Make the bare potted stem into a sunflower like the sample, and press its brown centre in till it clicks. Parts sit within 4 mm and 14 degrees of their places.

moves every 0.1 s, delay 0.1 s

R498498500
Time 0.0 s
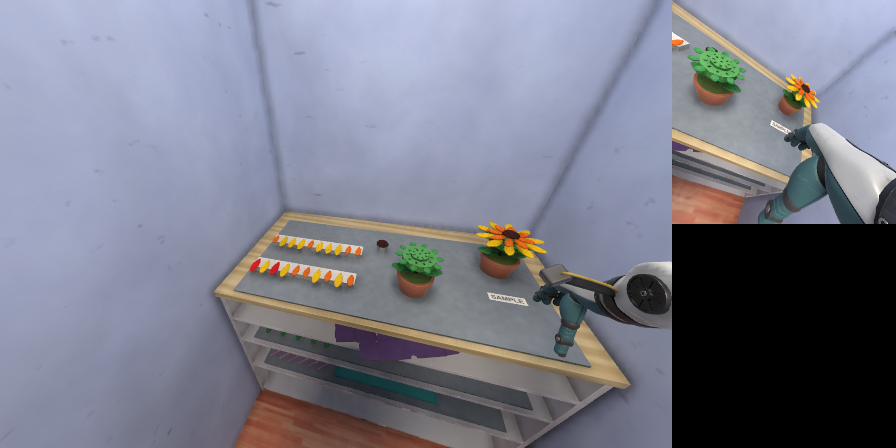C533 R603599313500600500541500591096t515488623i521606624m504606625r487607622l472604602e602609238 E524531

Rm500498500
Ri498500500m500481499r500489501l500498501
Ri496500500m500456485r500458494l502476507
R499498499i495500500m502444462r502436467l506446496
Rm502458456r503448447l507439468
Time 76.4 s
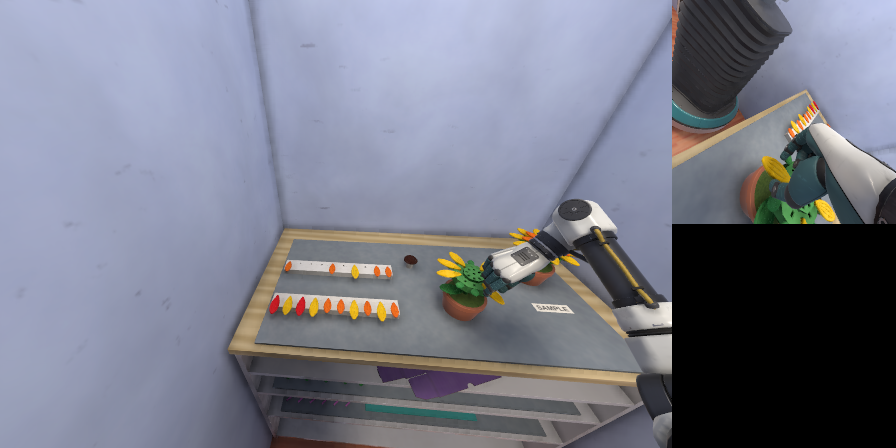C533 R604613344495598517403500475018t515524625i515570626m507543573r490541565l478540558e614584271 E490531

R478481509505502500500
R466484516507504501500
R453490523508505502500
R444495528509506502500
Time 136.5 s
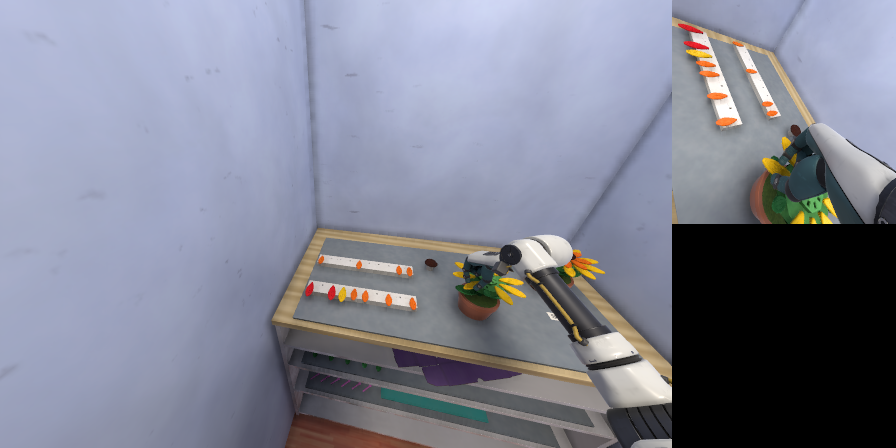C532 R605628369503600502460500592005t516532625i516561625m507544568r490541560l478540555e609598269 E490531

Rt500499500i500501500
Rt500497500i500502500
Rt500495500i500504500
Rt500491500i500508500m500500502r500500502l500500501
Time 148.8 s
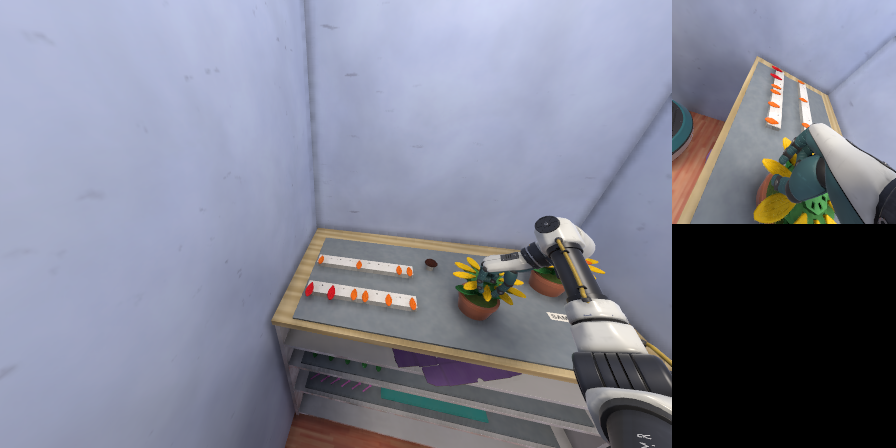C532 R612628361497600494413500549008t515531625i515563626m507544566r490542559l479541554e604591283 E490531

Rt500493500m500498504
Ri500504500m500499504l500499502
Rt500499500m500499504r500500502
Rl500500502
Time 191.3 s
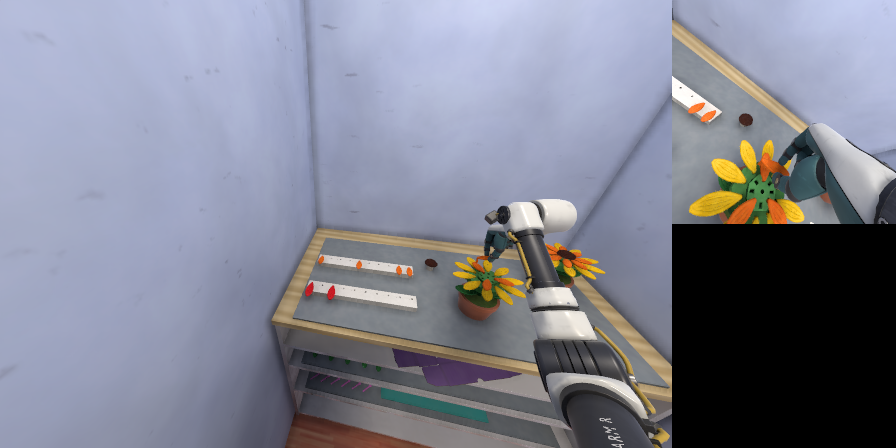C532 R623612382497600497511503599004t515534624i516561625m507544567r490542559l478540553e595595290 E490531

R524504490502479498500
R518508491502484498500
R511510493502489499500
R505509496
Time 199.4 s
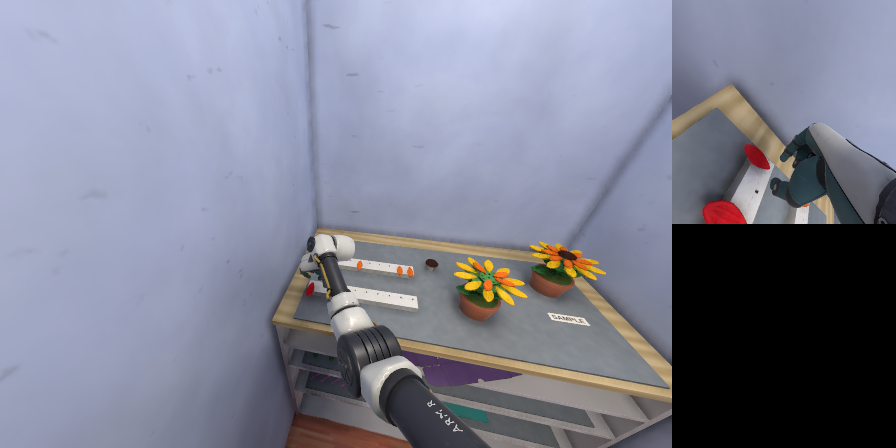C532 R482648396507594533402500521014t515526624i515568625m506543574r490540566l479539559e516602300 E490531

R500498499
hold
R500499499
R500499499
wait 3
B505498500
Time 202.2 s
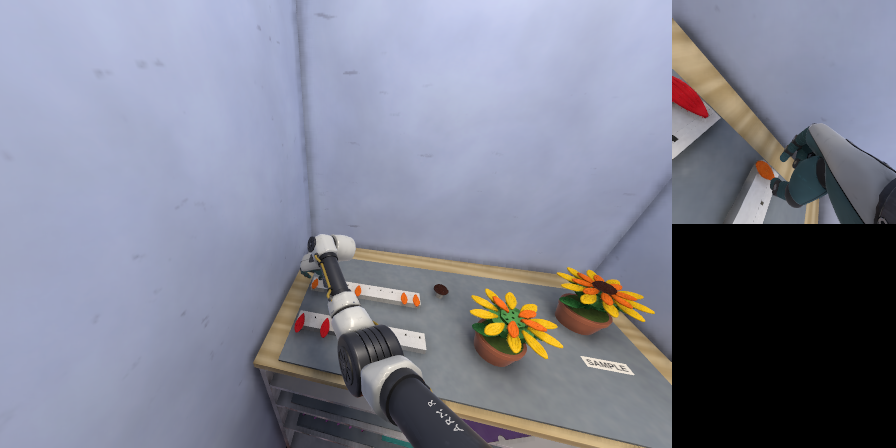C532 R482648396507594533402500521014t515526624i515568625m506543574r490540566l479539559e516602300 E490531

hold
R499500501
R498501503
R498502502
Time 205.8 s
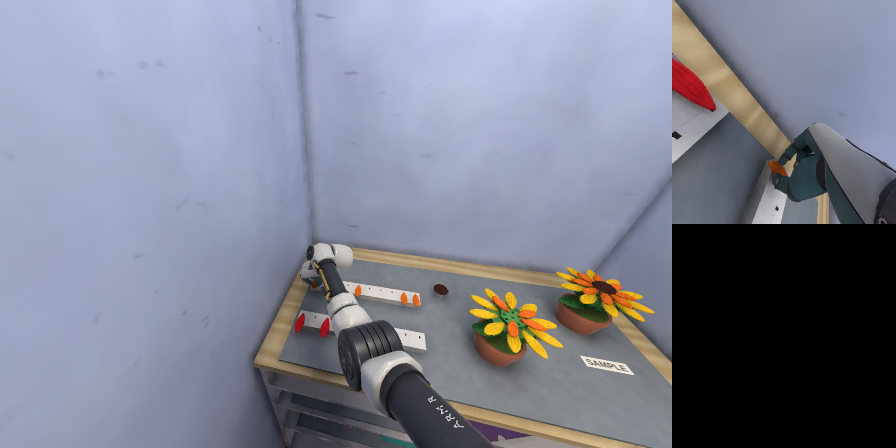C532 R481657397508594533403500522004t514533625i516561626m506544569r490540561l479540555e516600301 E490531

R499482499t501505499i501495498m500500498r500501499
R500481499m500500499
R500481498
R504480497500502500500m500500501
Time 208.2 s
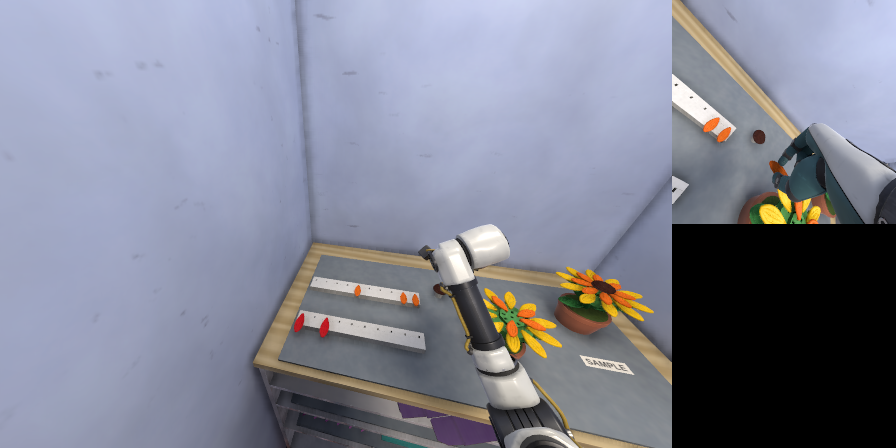C532 R589614357522597494528499596003t515534624i516560625m506544567r490542559l478540553e579620279 E490531

R540497476500522501500m500500501
R530501482501517501500i500495499
R522505486500513501500t500505499
R512507492500507500500
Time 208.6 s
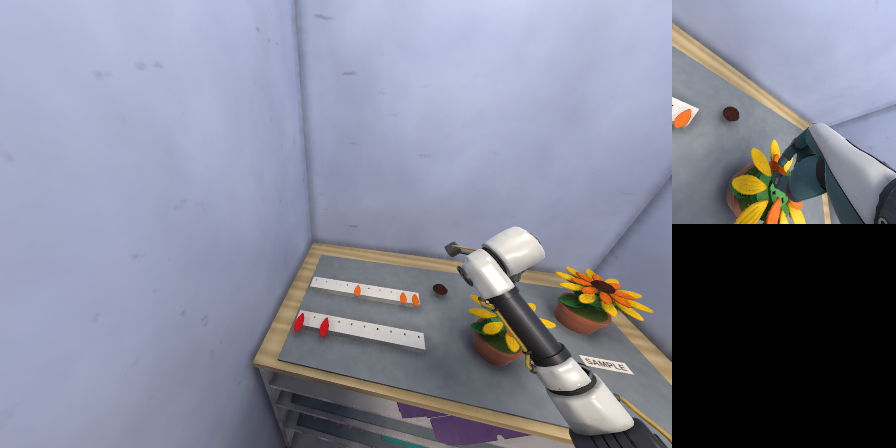C532 R603613349518598489551500586003t515534624i516560626m506544567r490542560l479540554e601609268 E490531

R504507496500503500500
R499505500
hold
hold
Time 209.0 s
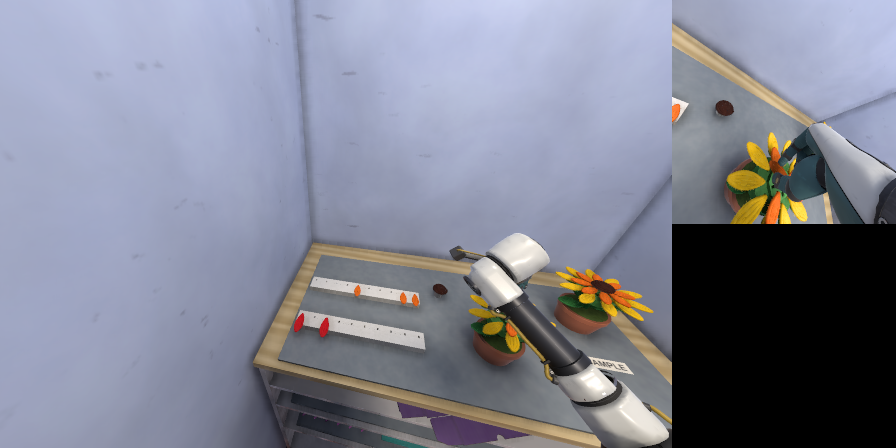C532 R606617346517598488557500582003t515534624i515560626m507544567r490542560l479540554e607605263 E490531

hold
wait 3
R497498501
hold
hold
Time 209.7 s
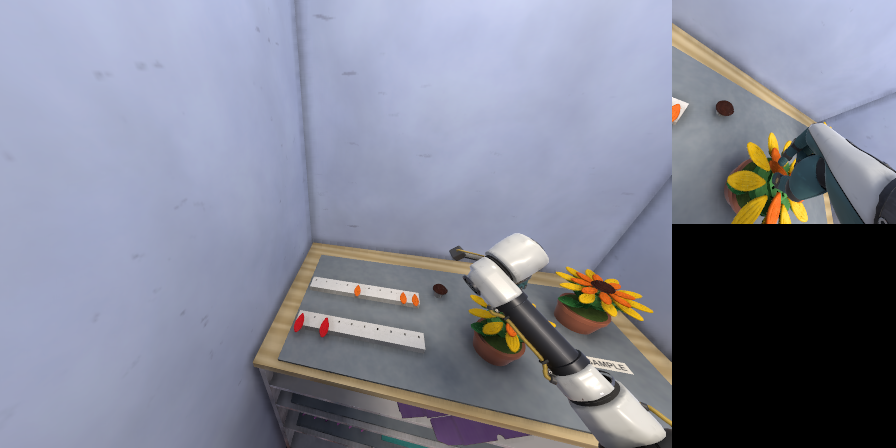C532 R606617347517598488557500582003t515534624i515560626m507544567r490542560l479540554e606606264 E490531

hold
R499499500
R500501501
R501503501
R501504501
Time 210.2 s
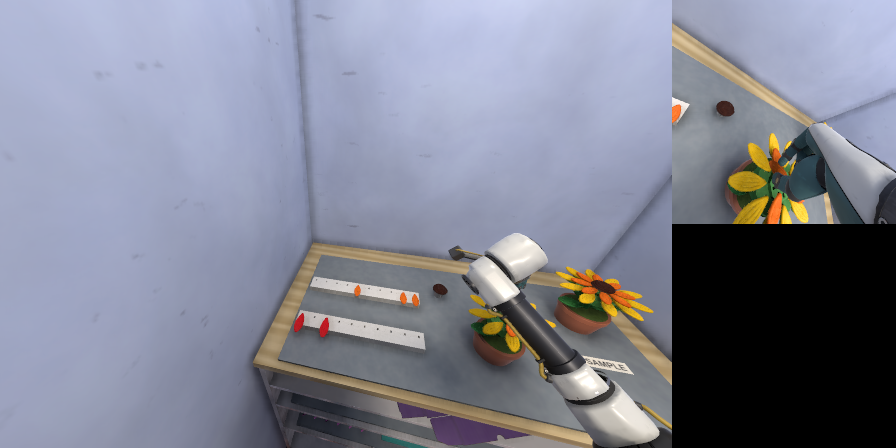C532 R606617347517598488557500582003t515534624i515560626m507544567r490542560l479540554e605607264 E490531

R500504501
R499504501
R499505500
R499505500
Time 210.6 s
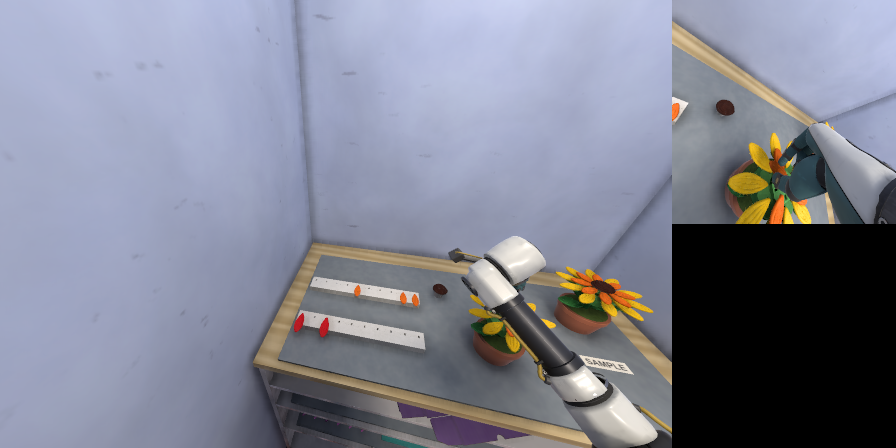C532 R607619347517598488557500582003t515534624i515560626m507544567r490542560l479540554e605608264 E490531

R499505500
R498504500
R498504500
R498504500
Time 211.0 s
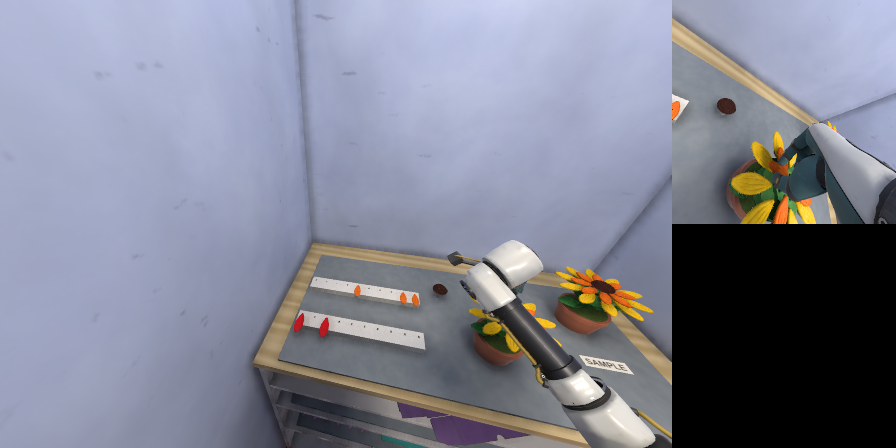C532 R607622347517598488557500582003t515534624i515560626m507544567r490542560l479540554e604609263 E490531

R499505499
R499505499
R499504499
R499502500
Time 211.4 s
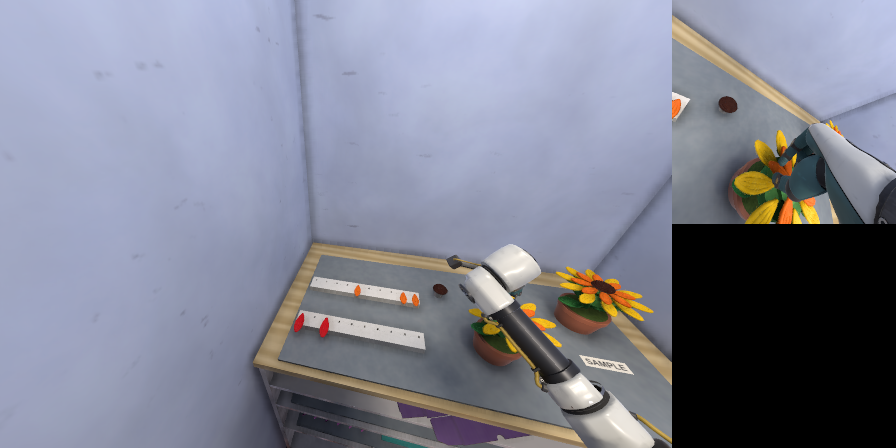C532 R607624347517598488557500582003t515534624i515560626m507544567r490542560l479540554e604610262 E490531

R499501500
hold
hold
R499498500
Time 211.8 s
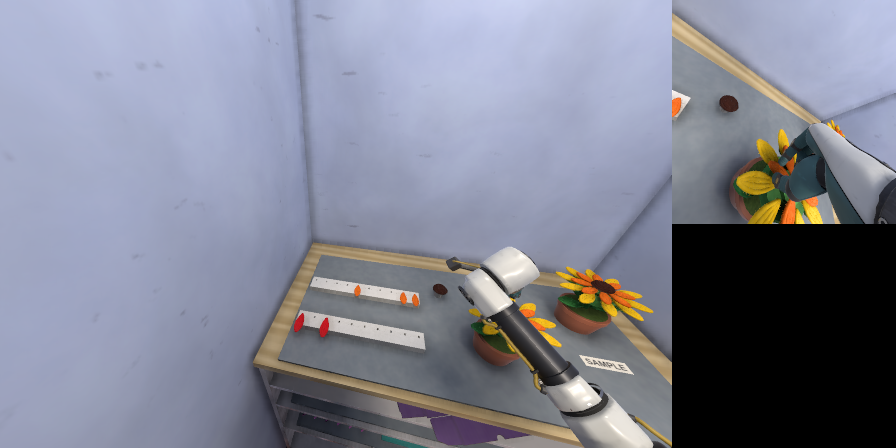C532 R607625347517598488557500582003t515534624i515560626m507544567r490542560l479540554e604610261 E490531

hold
Rt500502500i501497499
Rt500501500i500499500
Rt500498500i500502500
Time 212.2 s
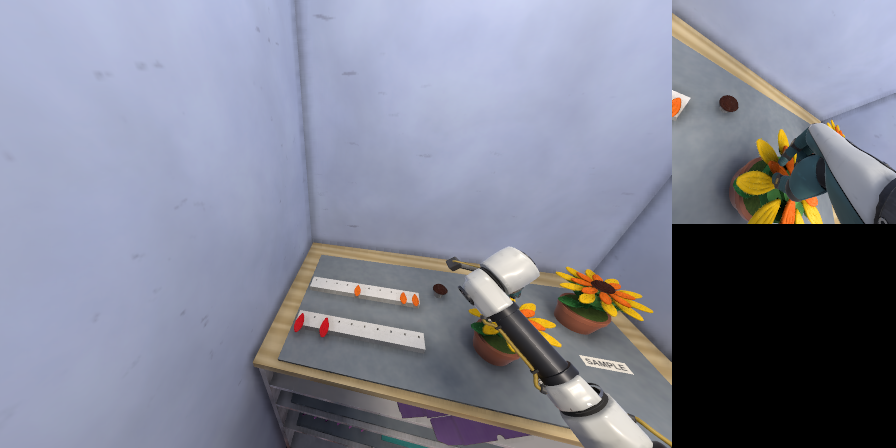C532 R607625347517598488557500582004t515533625i516560626m507544567r490542560l479540554e604610261 E490531

Rt500497500i499504500
Rt500493499i499508499m500500501r500500501l500500501
Rt500493500m500499503r500500502l500499502
Rt500496500i500504500m500500505l500498503
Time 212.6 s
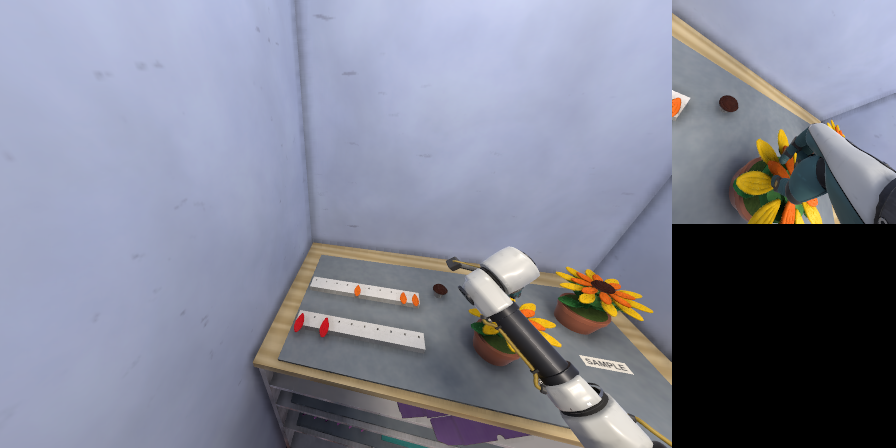C532 R607625347517598488557500582011t515528624i515566625m507544568r490542561l479540555e604610261 E490531

Rm500500505r500500502
R499497500m500500502r500500502l500500502
R499492500i500499500m500500502r500500502l501500502
R497486501r500500502
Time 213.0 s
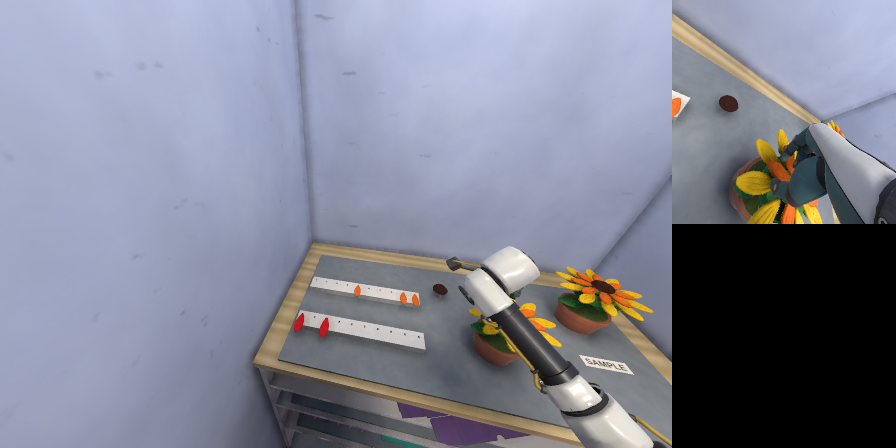C532 R607625347517598488557500582015t515526625i515568626m507543573r490541563l478539558e604610261 E490531

R492481506501503502500
R485483512503507504500r500499501
R475492521506512506500r500499501
R465503528508517507500
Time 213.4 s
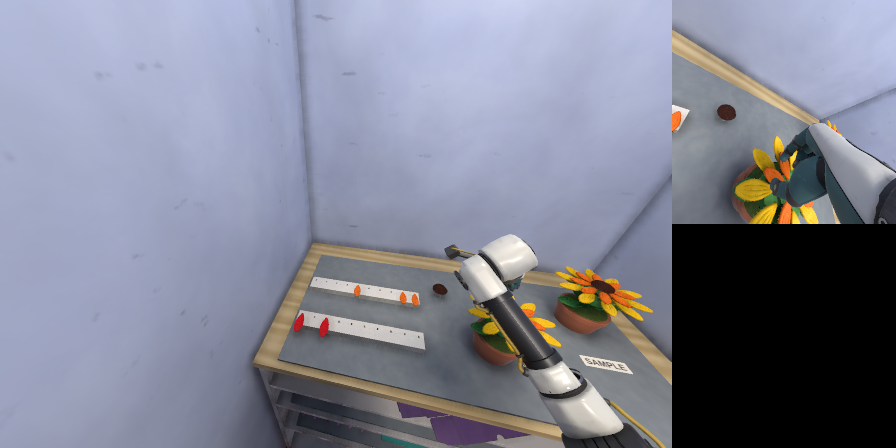C532 R603619351513599490562500579015t515526625i515568626m507543574r490541565l479539559e599612267 E490531

R455513533509522508500
R447519535510525508500
R441523536511526507500
R439526534511527506500
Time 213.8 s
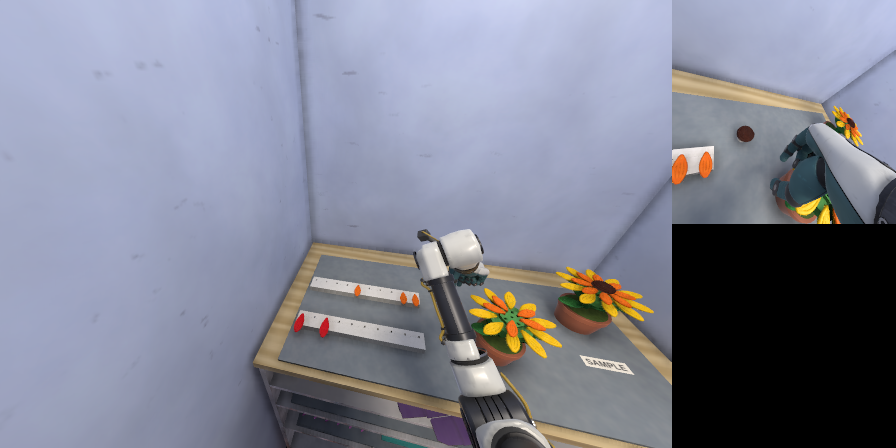C532 R586625364500600501582499557015t515526625i515568626m507543574r490540565l479539559e569622282 E490531

R440527530510527504500
R441528527509526503500
R444526524507524502500
R449524521506522501500
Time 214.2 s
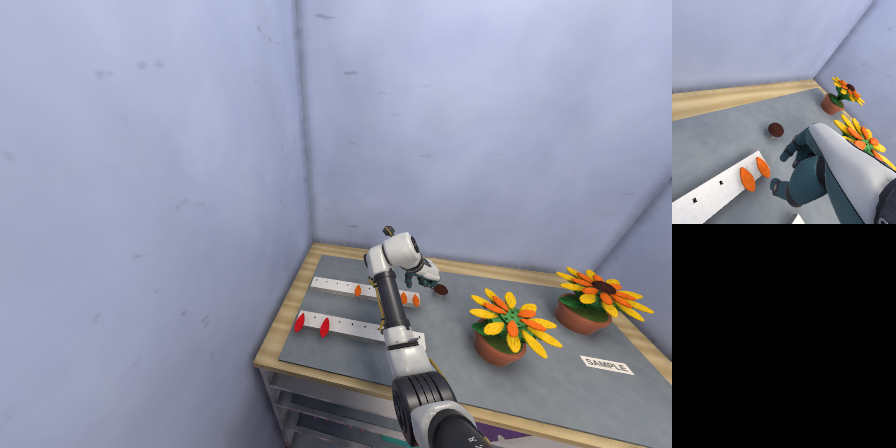C532 R563636377497599514597499524015t515526625i515568626m507543574r490540565l479539559e541621289 E490531

R456521516505519501500
R462519512504515501500
R469515508502512501500
R476511506501510500500
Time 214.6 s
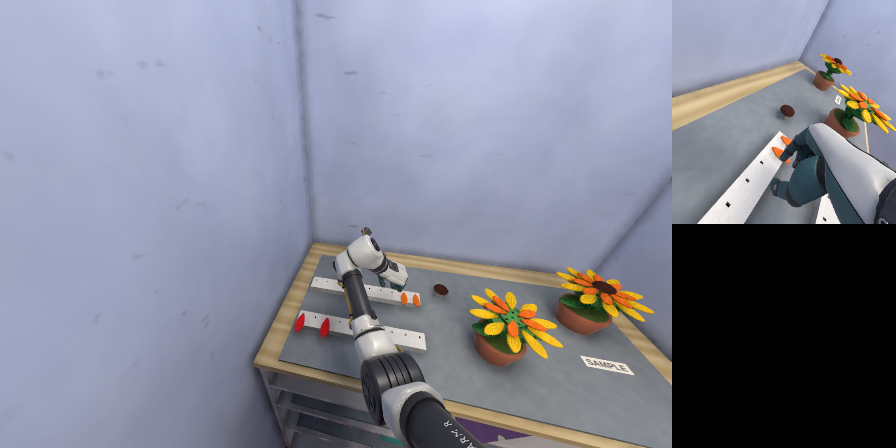C532 R546645383500598520600500500015t515526625i515568626m507543574r490540565l479539559e527614294 E490531

R485507503501507500500
R490505501501504500500
hold
R498499499
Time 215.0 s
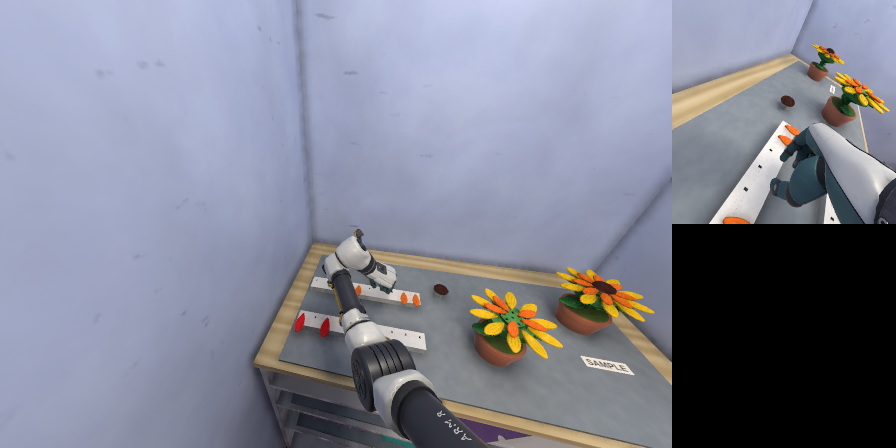C532 R540648385502598520600499492015t515526625i515568626m507543574r490540565l479539559e522609297 E490531

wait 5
R500498498
hold
hold
hold
B500499498
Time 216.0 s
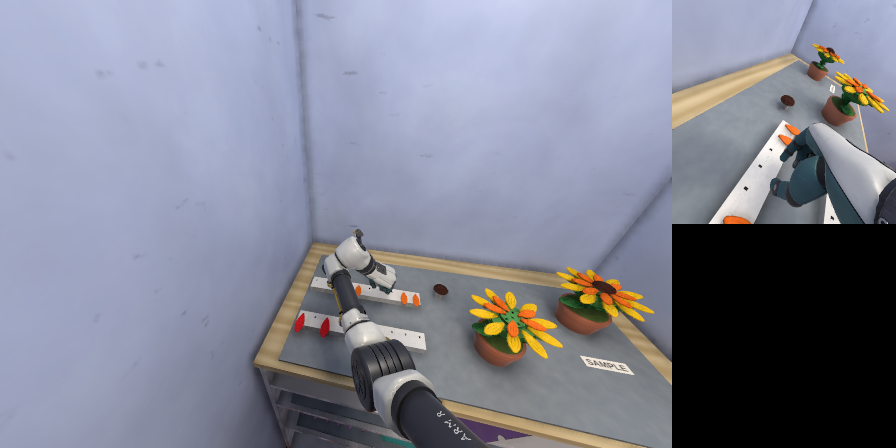C532 R540648385502598520600500492015t515526625i515568626m507543574r490540565l479539559e522609297 E490531

B498492489
B495482474
R503499498500500501500 B492473462
B491471459
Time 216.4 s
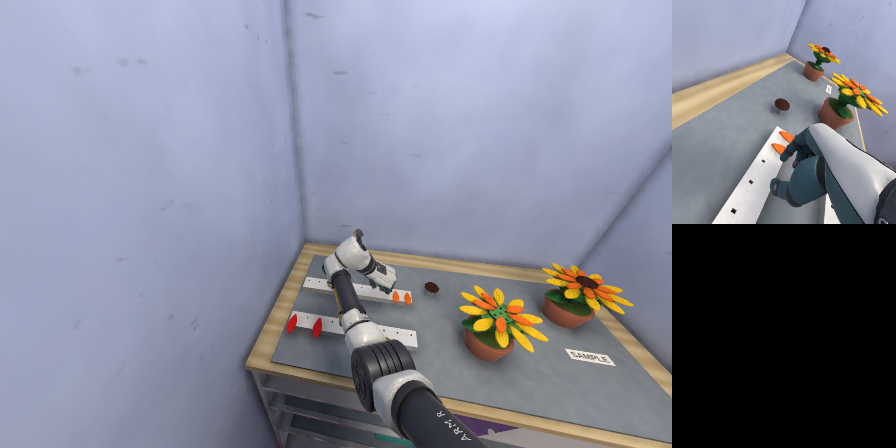C532 R542648385503598520600499492015t515526625i515568626m507543574r490540565l479539559e522609297 E490531

R504499498 B493477468
B497489484
hold
hold
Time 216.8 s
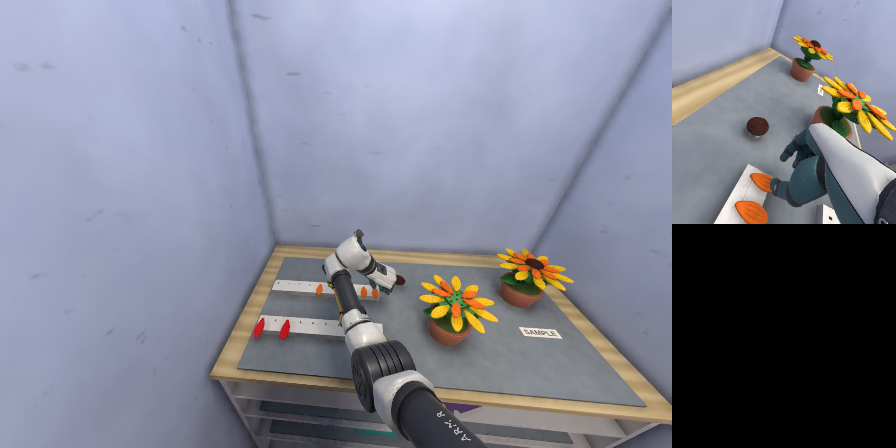C532 R538648385501598520600501492015t515526625i515568626m507543574r490540565l479539559e518609298 E490531

hold
hold
hold
hold
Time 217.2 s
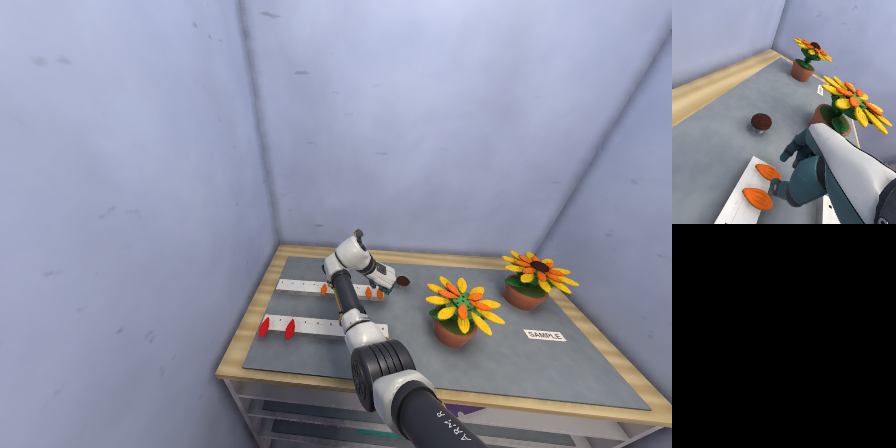C532 R541648385502598520600500492015t515526625i515568626m507543574r490540565l479539559e523609297 E490531

hold
hold
hold
R497499499
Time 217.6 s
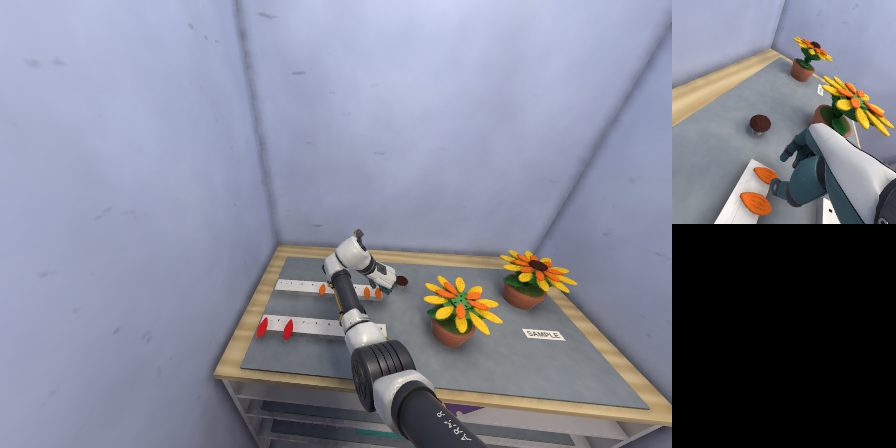C532 R540648385501598520600500492015t515526625i515568626m507543574r490540565l479539559e522609297 E490531

R497501500
R497503500501500499500
R498503500
R498502499
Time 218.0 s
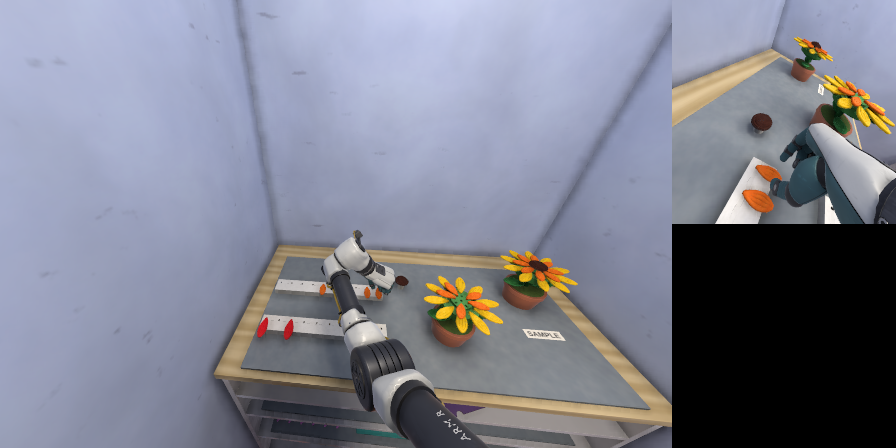C532 R540650385502598521600500492015t515526625i515568626m507543574r490540565l479539559e522609297 E490531

hold
hold
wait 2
R501502499
R501506499500501501500
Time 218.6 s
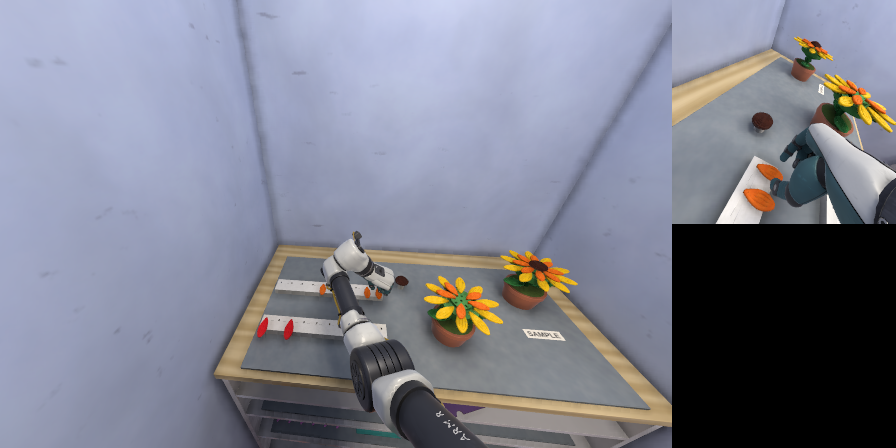C532 R539650385502598521600499492015t515526625i515568626m507543574r490540565l479539559e522609297 E490531

R501511498
R500512499
R500512499
R500509499
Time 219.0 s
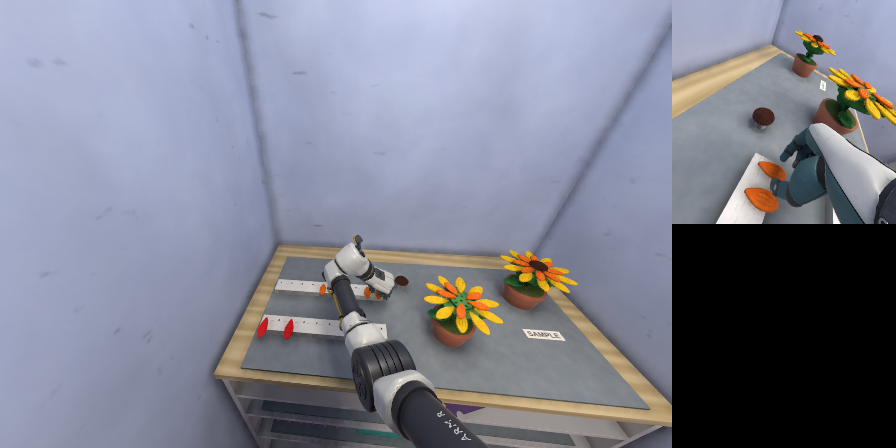C532 R540655385502598521600500491015t515526625i515568626m507543574r490540565l479539559e522609297 E490531

R500505499
R499503499
R499500499
hold
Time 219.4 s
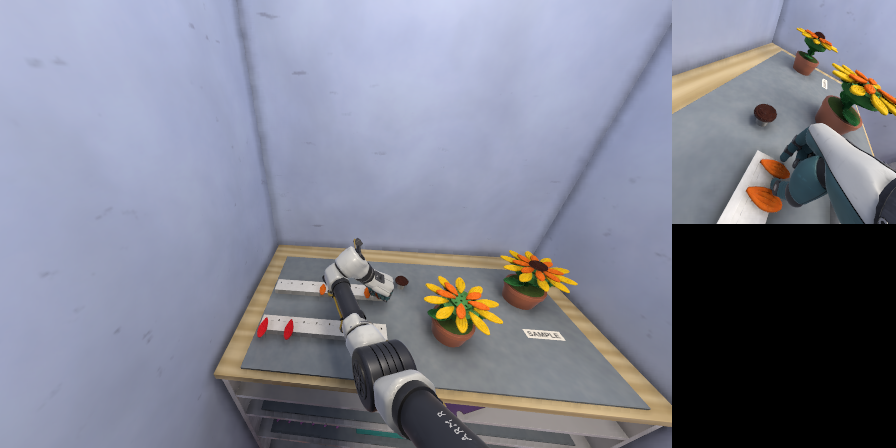C532 R540658385502598521600500491015t514526625i515568626m507543574r490540565l479539559e523609297 E490531

Rt501500500
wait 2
Rt500506500i500494500
hold
Ri500494500
Rt500507500i500494500
hold
